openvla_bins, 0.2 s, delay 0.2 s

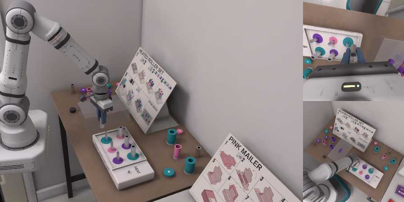R -222 83 1539, -6 83 55, -63 -46 63, 20. Base. Camera 1085, 5 -83 -56

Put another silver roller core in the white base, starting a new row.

132 133 127 128 138 135 0 128 128 128
